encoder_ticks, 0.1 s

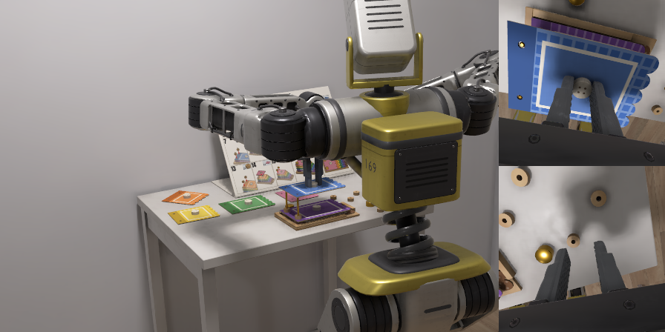R joints 105 49 -121 113 -88 69 -119, 400 -209 57, 0 0 -100, 1 -100 0, 29. L joints 92 21 -95 106 -89 85 -87, 376 22 100, 0 0 -100, 13 -99 0, 20. Torso joints 330. Base. Camera -1177 674 653, 92 -28 -29, -31 -95 -5
3246,2602,677,3336,1048,2832,693,29,3097,2282,964,3259,1033,3013,1063,20,330,0,0,2048

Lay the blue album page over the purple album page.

3246,2602,677,3337,1047,2832,693,29,3091,2281,959,3259,1025,3009,1064,0,330,0,0,2048
